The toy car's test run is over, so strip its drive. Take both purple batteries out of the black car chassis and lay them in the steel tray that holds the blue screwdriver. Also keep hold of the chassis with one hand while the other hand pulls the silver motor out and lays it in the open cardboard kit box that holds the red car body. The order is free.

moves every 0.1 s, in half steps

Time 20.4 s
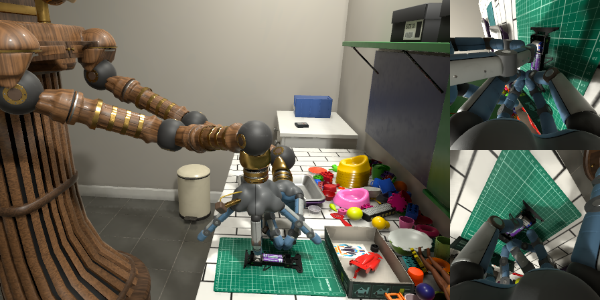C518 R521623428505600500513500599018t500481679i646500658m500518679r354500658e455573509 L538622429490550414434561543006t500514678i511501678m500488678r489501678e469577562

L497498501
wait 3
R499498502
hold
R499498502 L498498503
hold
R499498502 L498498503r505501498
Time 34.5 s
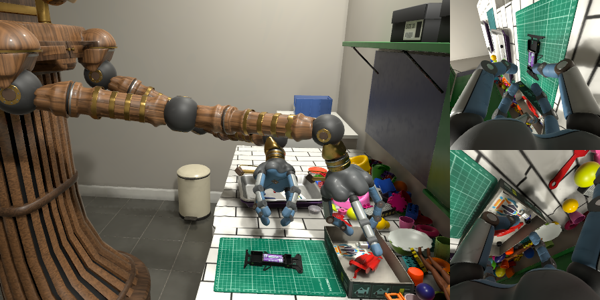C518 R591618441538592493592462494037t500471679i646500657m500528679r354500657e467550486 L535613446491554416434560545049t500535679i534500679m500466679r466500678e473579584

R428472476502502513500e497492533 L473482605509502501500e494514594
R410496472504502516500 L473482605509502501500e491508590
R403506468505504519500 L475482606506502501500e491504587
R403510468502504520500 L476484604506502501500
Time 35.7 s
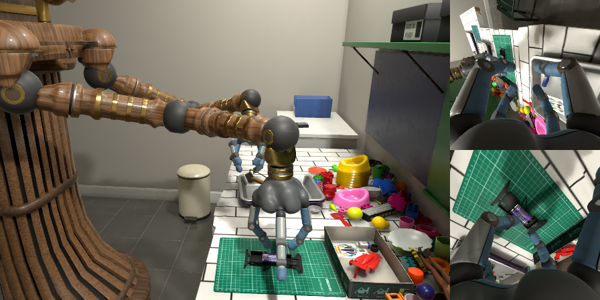C518 R533620424503600500599497487037t500471679i646500657m500528679r354500657e463556503 L519601518493568427435552555060t500540679i540500679m500461679r460500679e459581642

R474520489 L476482604509502501500e468488562
R489520496 L475482601509502501500e467488557
R497516498 L479484592509502501500e469488549
R499510497 L481486579e473488542
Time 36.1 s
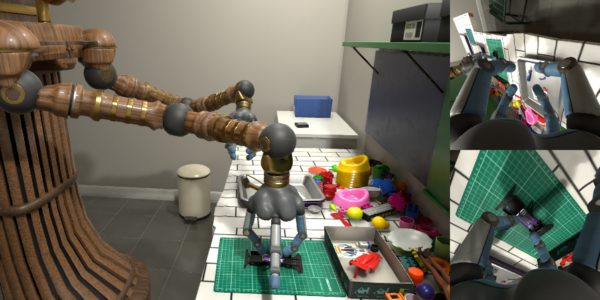C518 R531624423502600500599498486037t500471679i646500657m500528679r354500657e462558502 L515598539493572431435549558060t500540679i540500679m500461679r460500679e451579656

R498506496 L483488564506502501500
L487490550
L490490533504502500500
R498500499 L494494522
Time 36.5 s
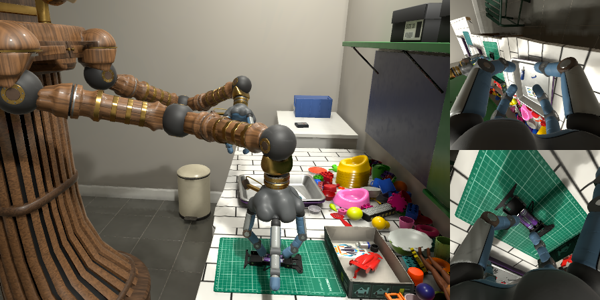C518 R531624423502600500599498486037t500471679i646500657m500528679r354500657e462559502 L513596549492574433436548560060t500540679i540500679m500461679r460500679e446578663

L496496511
hold
hold
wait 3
R497496498 L499500495
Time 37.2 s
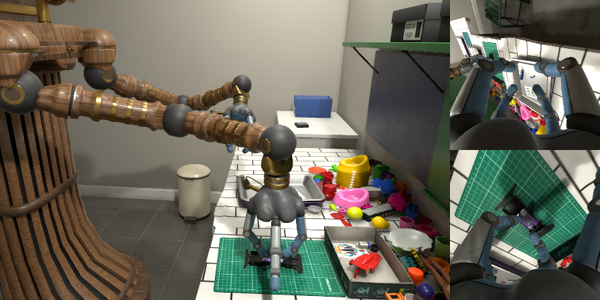C518 R531624423502600500599498486037t500471679i646500657m500528679r354500657e462559502 L512596551492574433436547560060t500540679i540500679m500461679r460500679e445577664

L500500493
hold
hold
R498506503499500502500
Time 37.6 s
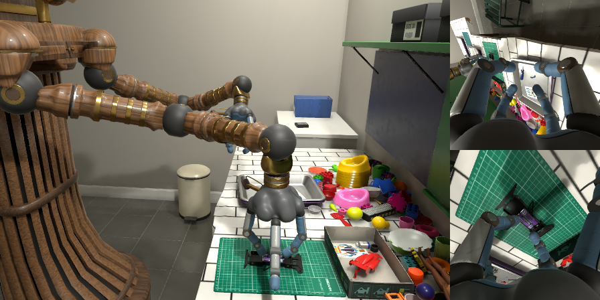C518 R531624423502600500599498486037t500471679i646500657m500528679r354500657e462559502 L513596550492574433436547561060t500540679i540500679m500461679r460500679e446577663

R499512506
R499512506
R497510501502502501500
R498506499
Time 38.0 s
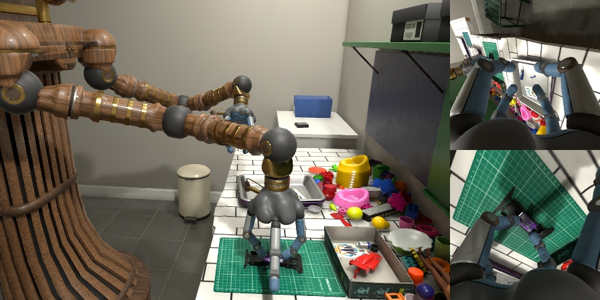C518 R531627424500600500599500486037t500471679i646500657m500528679r354500657e462560502 L513596550492574433436547560060t500540679i540500679m500461679r460500679e446577663

R498504499500500500500
R498502499
Rm501502501
hold
hold
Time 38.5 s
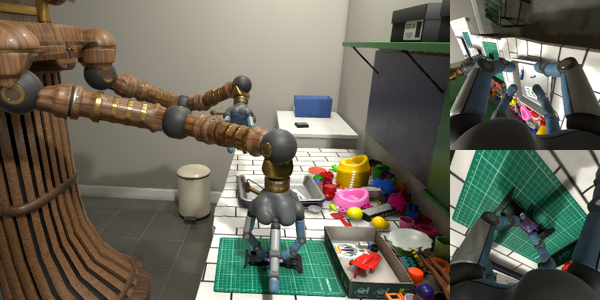C518 R531627424500600500599500486036t500471679i646500657m500527678r354500657e462560502 L513596550492574433436547560060t500540679i540500679m500461679r460500679e446577663

Rt500506500m500496501
Rt500511500m500490501
Rt500507496i498500502m500491496r502500502
Rt500511493i495500504m500482489r506500505
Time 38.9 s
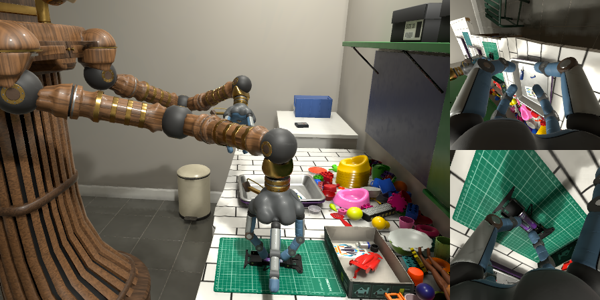C518 R531627424500600500599499486030t500476679i645500658m500525680r355500658e462560502 L513596550492574433436547560060t500540679i540500679m500461679r460500679e446577663

Rt500517488i492500506m500474482r507500506
Ri492500506r508500506
Ri492500506r508500506
Ri492500505r508500506
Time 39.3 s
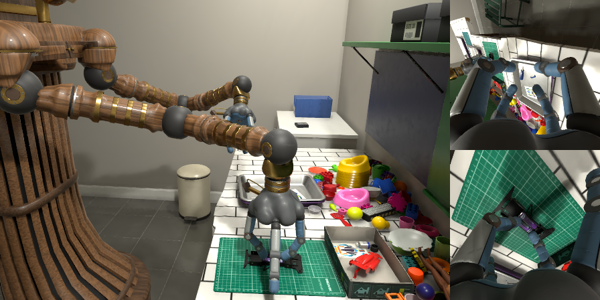C518 R531627424500600500599500486030t500475678i636500665m499525679r364500666e462560502 L513596550492574433436547560060t500540679i540500679m500461679r460500679e446577663

Ri492500505r508500505
Ri492500505r508500505
Ri494500504r508500505
Ri494500504r508500505
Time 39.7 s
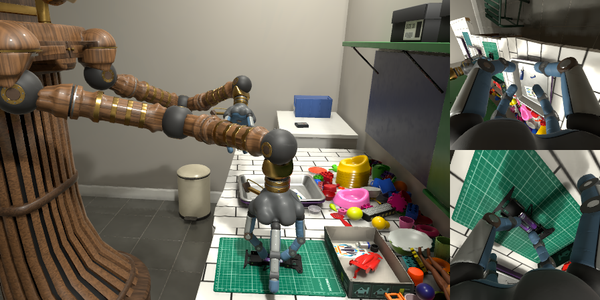C518 R531627424500600500599500486030t500475678i627500671m499525679r374500672e462560502 L513596550492574433436547560060t500540679i540500679m500461679r460500679e446577663

Ri494500504r508500505
Ri494500504r506500503
Ri493500504
Ri493500503
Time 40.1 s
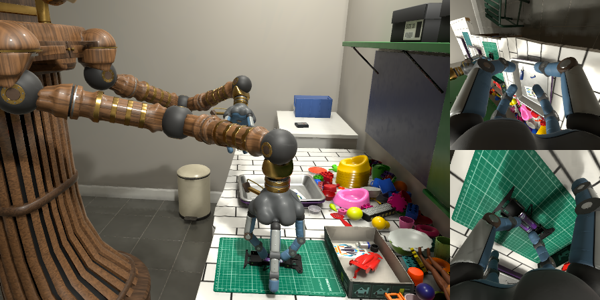C518 R531627424500600500599500486030t500475678i619500675m499525679r381500676e462560502 L513596550492574433436547560060t500540679i540500679m500461679r460500679e446577663

Rr502500501
hold
hold
R497500498500500496500
R494500499498500492500
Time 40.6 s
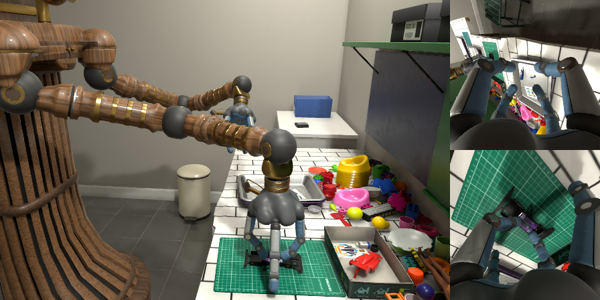C518 R531627424502600500599498486030t500476678i615500677m499525679r383500677e461561503 L513596550492574433436547560060t500540679i540500679m500461679r460500679e446577663

R494500499498500487500
R493500500499500486500
R494500499497500482500
R493498500496500479500
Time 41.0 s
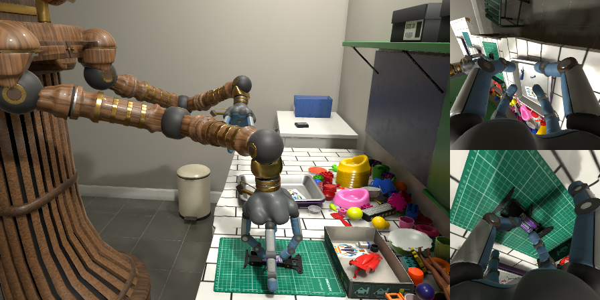C518 R531627424510599498598490486030t500476678i615500677m499526679r383500677e459563508 L513596550492574433436547561060t500540679i540500679m500461679r460500679e446577663

R491498499497500477500e485508533
R491496499497500477500
R496492500497500485500
R498486499500500493500
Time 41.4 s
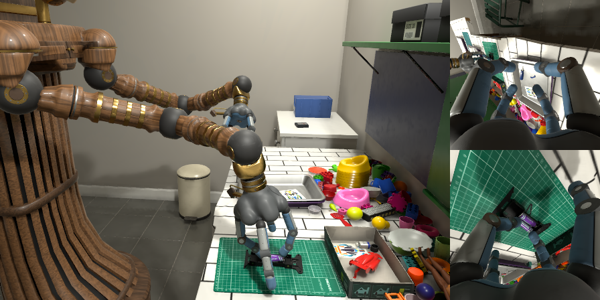C518 R530626424525597496596474486030t500476678i615500677m499526679r383500677e456564515 L513596550492574433436547561060t500540679i540500679m500461679r460500679e446577663

R501478498
R501474498
R501472498
R499472497501500503500
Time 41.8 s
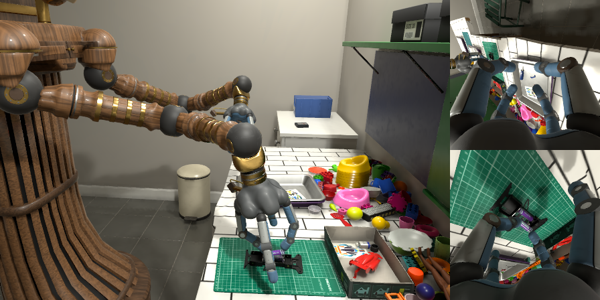C518 R531621424527596496595472486030t500476678i615500677m499526679r383500677e457562515 L513596550492574433436547561060t500540679i540500679m500461679r460500679e446577663

R498482499
hold
hold
R500482507t500515492m501475485r501500500
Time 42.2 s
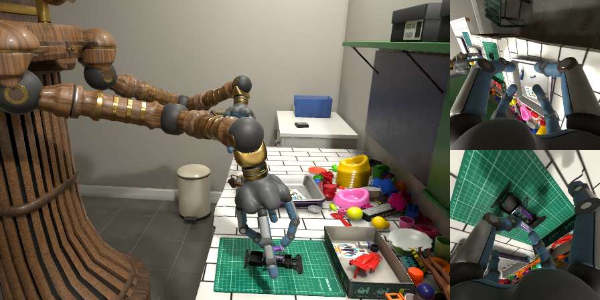C518 R531618424526596496595474486030t500476678i615500677m499526679r383500677e457561515 L513596550492574433436547560060t500540679i540500679m500461679r460500679e446577663

R506468522501500503500t500513493m501478487
R515472550502502504500t500511494m501481489e496476523
R524488574501504505500t500510495m501483491r501500500e490482533
R530498592501504505500t500509495m501484491e485490538
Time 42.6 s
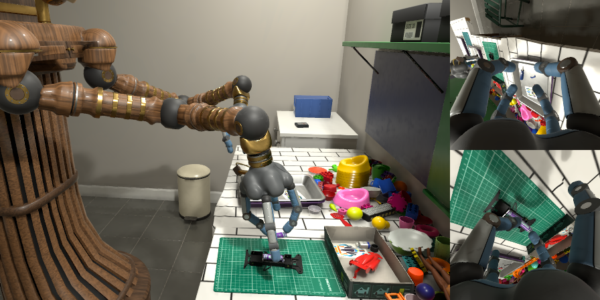C518 R534614435523597497596476484030t500476678i615500677m500526679r384500677e456557520 L513596550492574433436547561060t500540679i540500679m500461679r460500679e446577663

R532500600503502506500m500485492
R532498600503504506500t500508496m500486493
R530500599502504508500e488492525
R531500602503502506500m501487493e492486521
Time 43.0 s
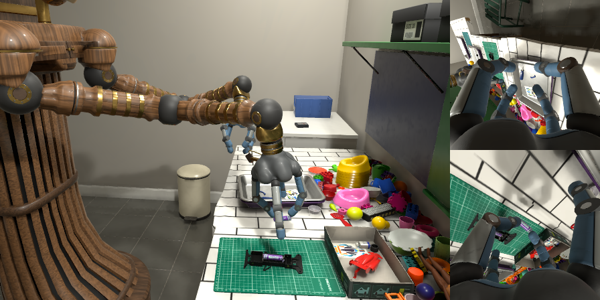C518 R542614457518598497597482481030t500475678i615500677m499525678r385500677e452555528 L513596550492574433436547561060t500540679i540500679m500461679r460500679e446577663

R532500600503502506500e492486518
R532500600503504506500t500508496m501488494e496488511
R532498600505504507500e500484504
R531498602505504507500e505482499
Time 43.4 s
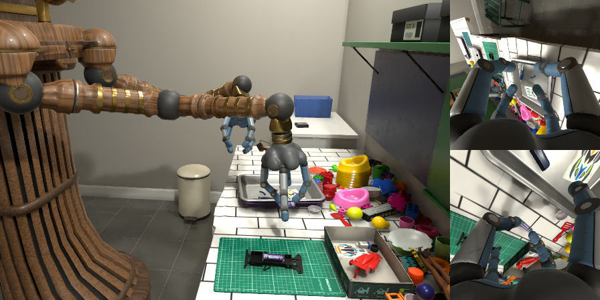C518 R549614480512599499597488478030t500475678i615500677m500525678r385500677e450552532 L513596550492574433436547561060t500540679i540500679m500461679r460500679e446577663

R532500600503504506500e505484496
R532502600503502506500e510486487
R530504594503502506500e515486479
R524522574e515496479
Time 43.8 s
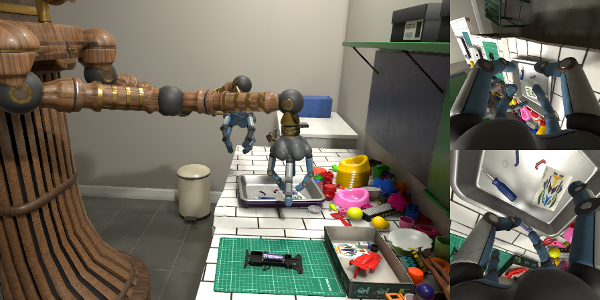C518 R556615502505600500597495475030t500475678i615500677m500525678r385500677e452548531 L513596550492574433436547560060t500540679i540500679m500461679r460500679e446577663

R514540548503502502500
R506546522
R500542504
R498530496
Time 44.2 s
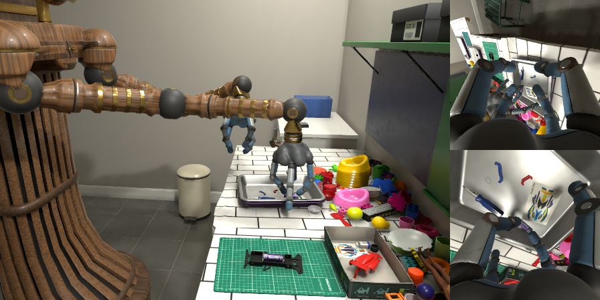C518 R559624509504600501597496474030t500475678i615500677m500525678r385500677e453551528 L513596550492574433436547561060t500540679i540500679m500461679r460500679e446577663

R498518496
R498508496
hold
hold
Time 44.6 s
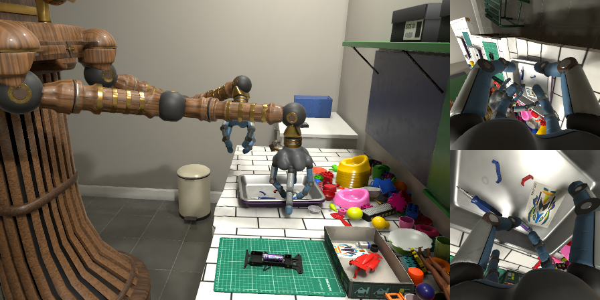C518 R559627509504600501597496475030t500475678i615500677m500525678r385500677e453553528 L513596550492574433436547560060t500540679i540500679m500461679r460500679e446577663

Rt500506497i503500499m500490495r497500499
Rt500502498i515500493m500496497r486500493
Rt500497501i519500490m500502500r477500486
Rt500495501i521500487m500505501r478500486
R497498498t500494501i516500489m501505501r484500489
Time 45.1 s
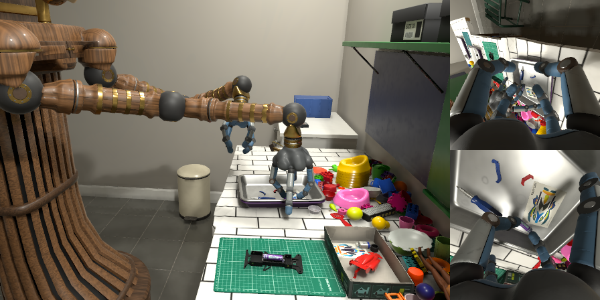C518 R559627509504600501597496475033t500474678i633500668m500527678r365500666e453553528 L513596550492574433436547560060t500540679i540500679m500461679r460500679e446577663

Rt500494502i513500490r490500492
Rt500496501r494500495
Rt500499500
Rt500501500
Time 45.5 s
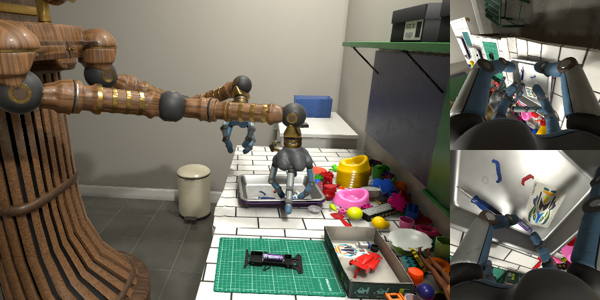C518 R559627509504600501597496475042t500468679i646500658m500530679r355500658e453553528 L513596550492574433436547561060t500540679i540500679m500461679r460500679e446577663

hold
hold
R497474498t500502499m500498499
R494454490t500505498i498500502m500493498r503500502
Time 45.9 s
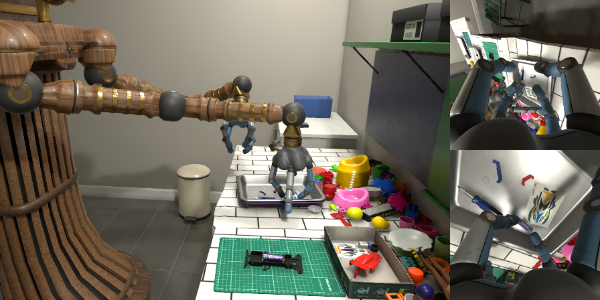C518 R559625509504600501597496475041t500470679i646500657m500530679r354500658e452552529 L513596550492574433436547561060t500540679i540500679m500461679r460500679e446577663

R486454461500498500500t500508497i494500505m500489496r508500506
R474470429t500500501i500500499m500500501r499500499e505492496
R469486407499496502500i502500498e506500490
R467496397499496502500e508508482
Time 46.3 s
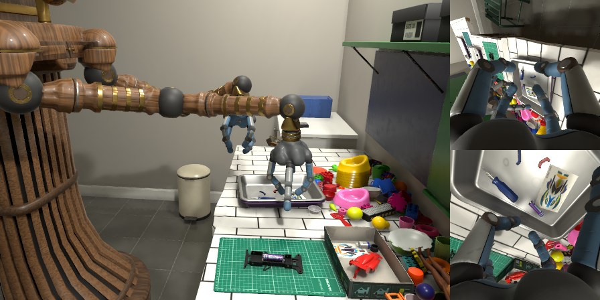C518 R554618496504600501597496477033t500473679i644500659m500526678r356500659e452550530 L513596550492574433436547560060t500540679i540500679m500461679r460500679e446577663

R465500394499496502500e512512475
R463500393499496502500e515512470
R463500393e518510466
R465500394498496503500
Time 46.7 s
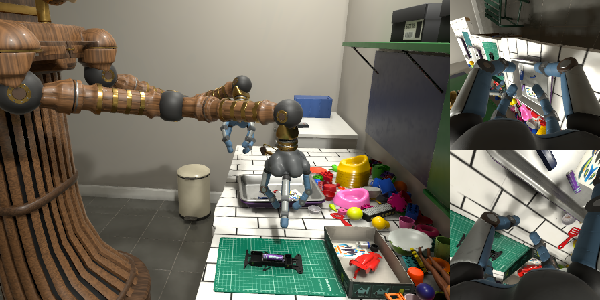C518 R547619472504600501598496479037t500472679i646500657m500528679r354500658e454552525 L513596550492574433436547560060t500540679i540500679m500461679r460500679e446577663

R464498395
R465500394499496502500e519510456
R465500394497496501500e521508452
R466500396e520508449
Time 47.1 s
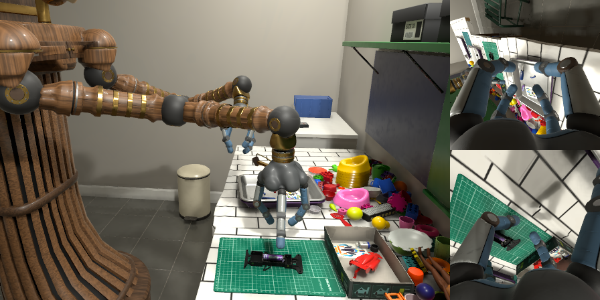C518 R539619449503600501598498483037t500472679i646500657m500528679r354500658e458554517 L513596550492574433436547560060t500540679i540500679m500461679r460500679e446577663

R467500406499498502500e517508452
R470502417499496502500e516508454
R477504436e512510460
R483510453e509508468
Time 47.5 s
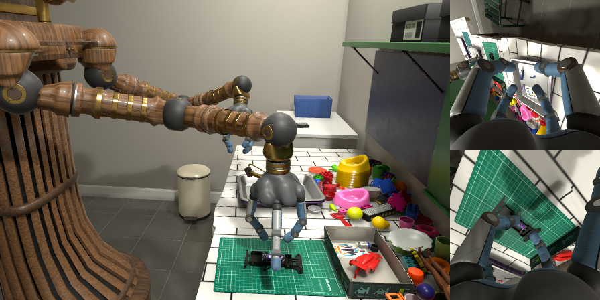C518 R533619432502600500599498485037t500472679i646500657m500528679r354500658e461556508 L513596550492574433436547560060t500540679i540500679m500461679r460500679e446577663

R489516471
R495518488
R498514496
R498508499
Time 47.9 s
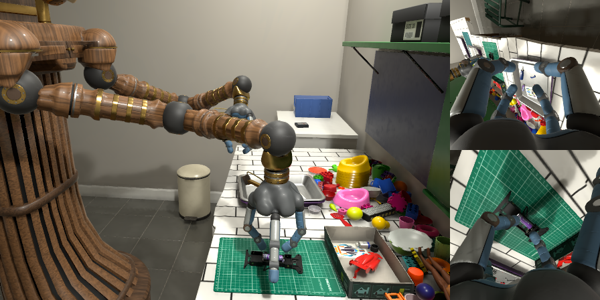C518 R532623427501600500599499485037t500472679i646500657m500528679r354500658e461558505 L513596550492574433436547560060t500540679i540500679m500461679r460500679e446577663

R498504499
R498502499500498500500
hold
R498498499500500500500
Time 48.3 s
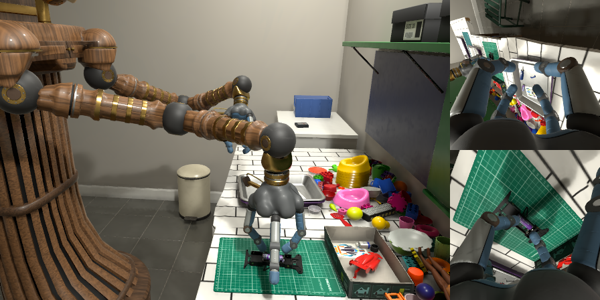C518 R532624427501600500599499486037t500472679i646500657m500528679r354500658e461558505 L513596550492574433436547560060t500540679i540500679m500461679r460500679e446577663

hold
hold
R497506498
R497512498
R497514498
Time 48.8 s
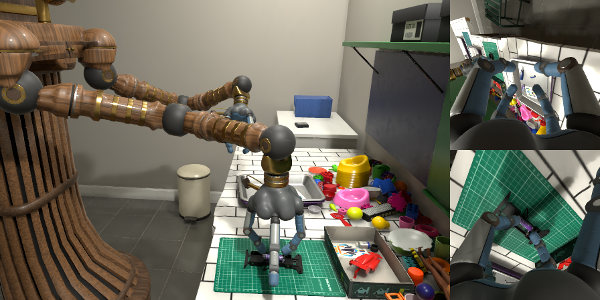C518 R532626427501600500599499485037t500472679i646500657m500528679r354500658e461559505 L513596550492574433436547560060t500540679i540500679m500461679r460500679e446577663

R498510499500502500500
R498506499
R498504499
hold
Rm499502500
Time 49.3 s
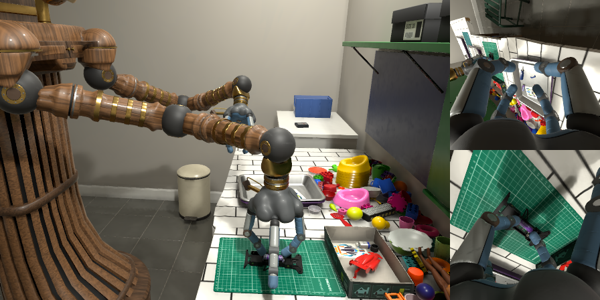C518 R532627427501600500599499485036t500472679i646500657m500527678r354500658e461560505 L513596550492574433436547560060t500540679i540500679m500461679r460500679e446577663

hold
Rt500499500m499502501
Rt500503500m500499501
Rt500509500m500493501
R497500498t500504500m500498500
Rt500507497i497500503m500490496r502500502
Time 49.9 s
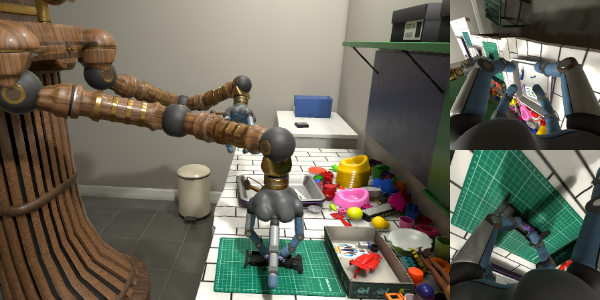C518 R532627427501600500599499485030t500476679i646500657m500526680r354500658e461560505 L513596550492574433436547560060t500540679i540500679m500461679r460500679e446577663

R498502499t500513493i493500506m500480489r506500505
Rt500519489i493500506m500471483r508500506
Ri492500506r508500506
Ri492500506r508500506
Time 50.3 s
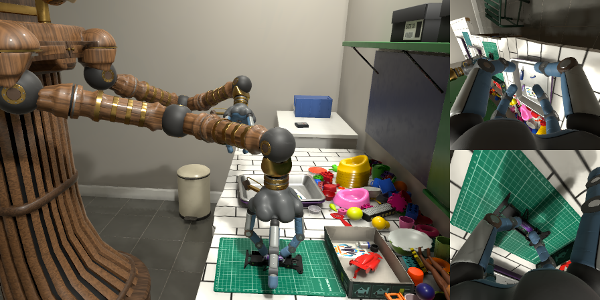C518 R532627427501600500599499485030t500476679i638500664m500526679r362500664e461560505 L513596550492574433436547560060t500540679i540500679m500461679r460500679e446577663

Ri492500506r508500505
Ri492500505r508500505
Ri492500505r508500505
Ri492500505r508500505
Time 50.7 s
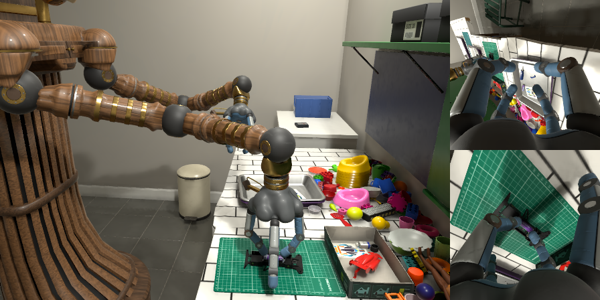C518 R532627427501600500599499485030t500476679i628500671m500526679r372500670e461560505 L513596550492574433436547560060t500540679i540500679m500461679r460500679e446577663

Ri492500505r507500504
Ri492500504r508500504
Rr507500504
hold
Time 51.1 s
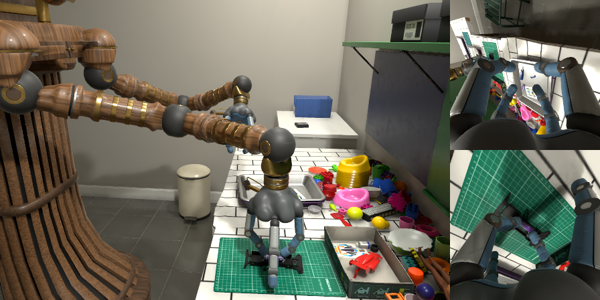C518 R532627427501600500599499485030t500476679i619500675m500526679r381500675e461560505 L513596550492574433436547560060t500540679i540500679m500461679r460500679e446577663

Ri496500502r505500503
hold
hold
R497502498499500497500
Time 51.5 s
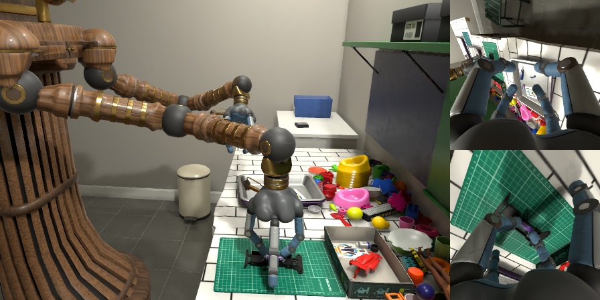C518 R532627427501600500599499485030t500476679i616500677m500526679r385500677e461560505 L513596550492574433436547560060t500540679i540500679m500461679r460500679e446577663

R496502500500500493500
R496500500500500488500
R494500499497500485500
R493500500497500482500
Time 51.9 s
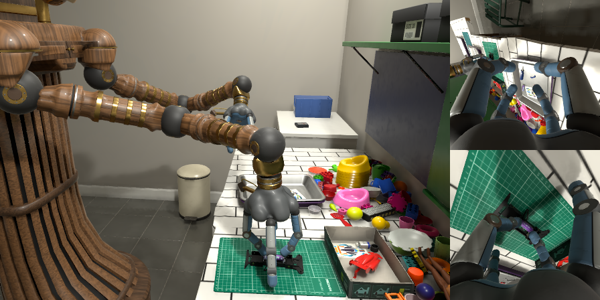C518 R531627427509600499598491485030t500477678i616500677m500526680r385500677e459561509 L513596550492574433436547561060t500540679i540500679m500461679r460500679e446577663

R491500499496500479500e485508533
R491498499497500477500
R491496499497500477500
R494492499497500485500
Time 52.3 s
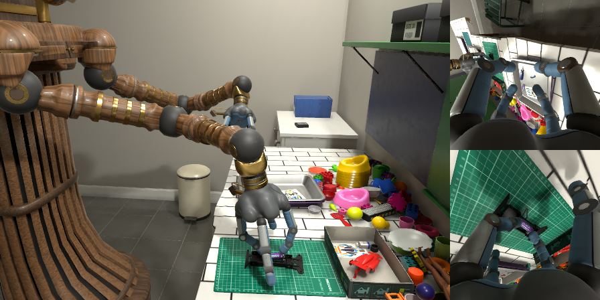C518 R530626428526597496595474485030t500477678i616500677m500526680r385500677e456563517 L513596550492574433436547561060t500540679i540500679m500461679r460500679e446577663

R498486499498500492500
R501478498
R500474500
R498472499501500503500
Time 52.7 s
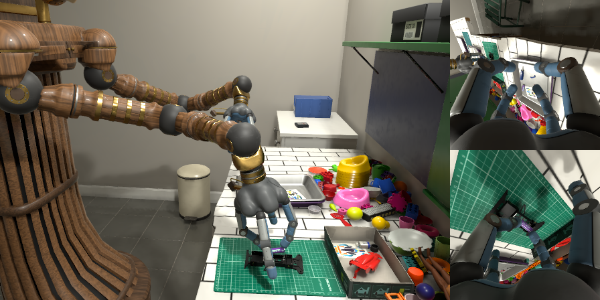C518 R531621428528596495595472485030t500477678i616500677m500526680r385500677e455562518 L513596550492574433436547561060t500540679i540500679m500461679r460500679e446577663

R499474497
R499482497
hold
hold
hold
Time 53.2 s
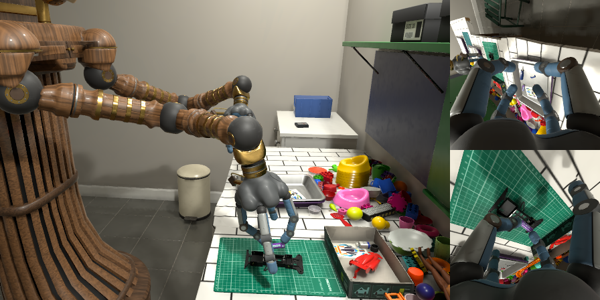C518 R531618428527596496595473485030t500477678i616500677m500526680r385500677e456560518 L513596550492574433436547560060t500540679i540500679m500461679r460500679e446577663

R502482508502500501500t500515492m500474485
R506468522501500503500t500513493m500477487e502478508
R513474549500500504500t500512494m500479489e492482525
R518488576500502504500t500511495m500480490e482492538
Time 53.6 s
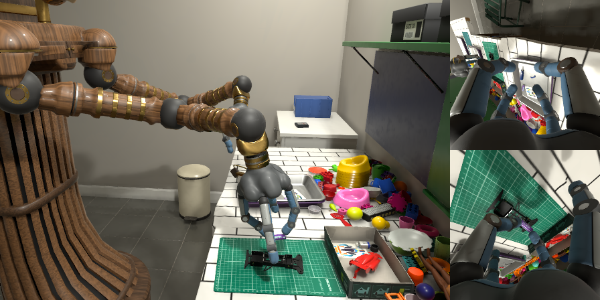C518 R532614433525597496596475485030t500477678i616500677m500526680r385500677e455557521 L513596550492574433436547561060t500540679i540500679m500461679r460500679e446577663

R524496593501504505500t500510495m500481490e480492542
R523498599500504507500m500483491e478496541
R524500602500502507500t500510495e478498538
R525500600501502505500m500484492e481494533
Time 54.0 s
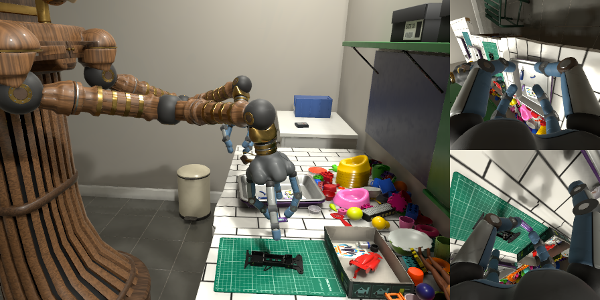C518 R538614455520598495596480483030t500476679i616500677m500526680r385500677e450556531 L513596550492574433436547561060t500540679i540500679m500461679r460500679e446577663

R525500600501502505500e488490525
R526500601503502506500m500485492e487490522
R526500601501502505500e489490519
R526498601501502505500e492490514
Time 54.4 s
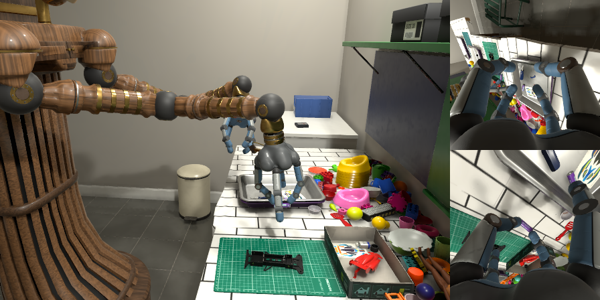C518 R544614478515599495597484480030t500476679i616500677m500526680r385500677e446554538 L513596550492574433436547561060t500540679i540500679m500461679r460500679e446577663

R524498602500502507500e498486508
R524500602501502505500
R525498600501502505500
R525500600503504506500
